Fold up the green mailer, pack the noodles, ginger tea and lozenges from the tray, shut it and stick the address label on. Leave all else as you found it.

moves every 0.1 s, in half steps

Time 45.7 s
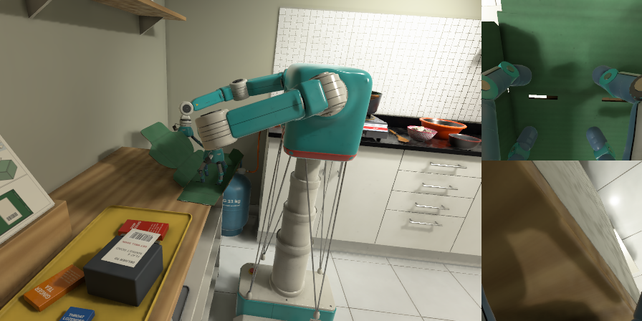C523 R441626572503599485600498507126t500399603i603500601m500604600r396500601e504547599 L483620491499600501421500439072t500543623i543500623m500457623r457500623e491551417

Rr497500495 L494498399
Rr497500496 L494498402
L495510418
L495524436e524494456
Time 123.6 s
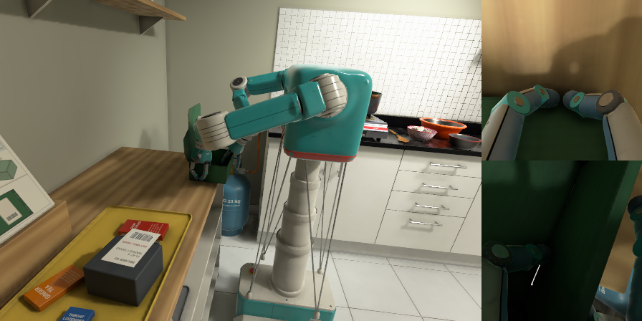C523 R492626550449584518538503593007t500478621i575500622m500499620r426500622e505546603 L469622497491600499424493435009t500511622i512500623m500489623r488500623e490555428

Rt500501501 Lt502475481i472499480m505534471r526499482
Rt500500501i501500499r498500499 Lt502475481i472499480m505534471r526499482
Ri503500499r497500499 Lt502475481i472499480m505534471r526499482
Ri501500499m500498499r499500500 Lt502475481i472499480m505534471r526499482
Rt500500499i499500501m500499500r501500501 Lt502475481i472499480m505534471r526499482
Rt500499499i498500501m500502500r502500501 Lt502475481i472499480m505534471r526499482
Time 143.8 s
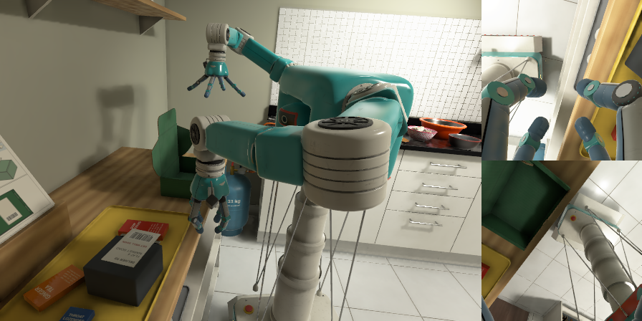C523 R483545505502600502597499476126t500395599i604500600m500604600r396500600e500493572 L489594380499600500438500421040t500527623i527500624m500474623r473500623e535531321

B502492439
B501490443
B501488449
B501486455
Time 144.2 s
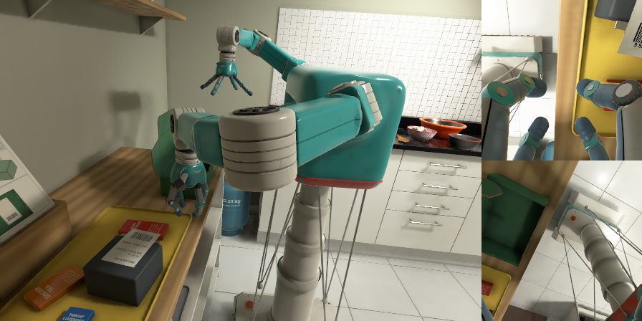C523 R491545518502600501591499460126t500395599i604500600m500604600r396500600e521493581 L476594394500600500426500433040t500527623i527500624m500474623r473500623e511531329

B500485461
L501498499 B500483467
B499482471
B499480477
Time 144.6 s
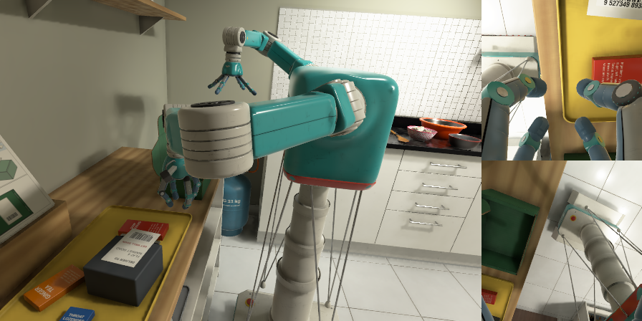C523 R496545524502600501588499452126t500395599i604500600m500604600r396500600e533493585 L470594402500600500420500440040t500527623i527500624m500474623r473500623e497530334

B499480479
B500479486
B501478491
B508477497
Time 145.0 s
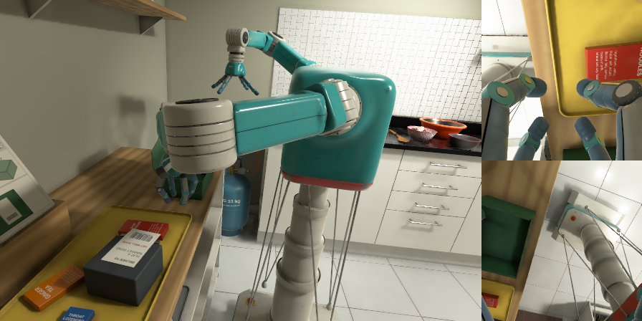C523 R499545527502600501585499447126t500395599i604500600m500604600r396500600e538493586 L467594406500600500417500444040t500527623i527500624m500474623r473500623e492530337

R501498499 B522477501
L497498503 B535478516
B538479522
R494498497 L497500497500498500500 B532480522
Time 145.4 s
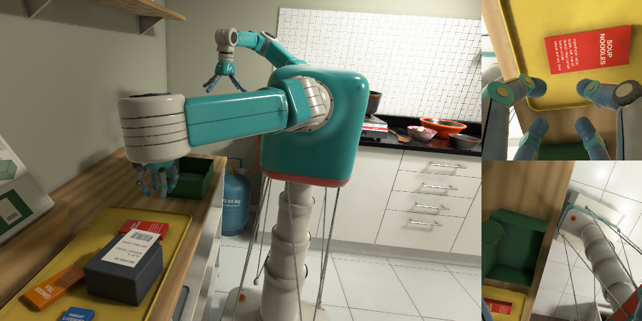C523 R488546533502600501583498445126t500395599i604500600m500604600r396500600e531493590 L453594412500600500416500446040t500527623i527500624m500474623r473500623e475530343

B519480523
hold
hold
L499500499
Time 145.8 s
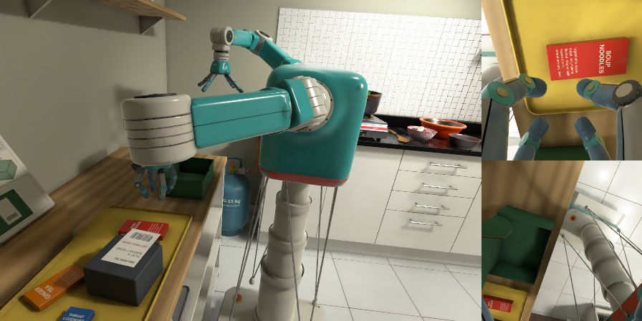C523 R483545531502600501586499448126t500395599i604500600m500604600r396500600e523492590 L453594409499600500418500442040t500527623i527500624m500474623r473500623e476530341

hold
hold
hold
hold
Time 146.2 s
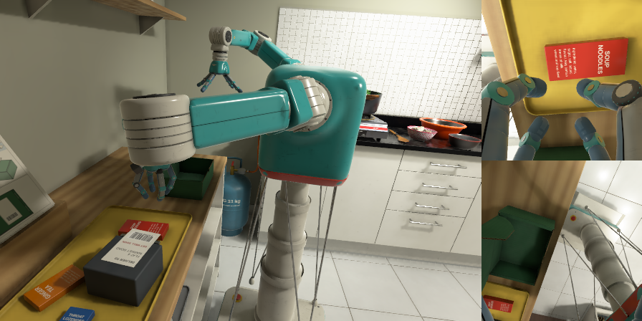C523 R482545531502600501586499448126t500395599i604500600m500604600r396500600e522493590 L452594409499600500418500442040t500527623i527500624m500474623r473500623e476530341

hold
hold
L468522497500490500500t500502500i502500500m500498500r498500500 B500500500
L439548493500482500500t500510500i510500500m500489500r490500500
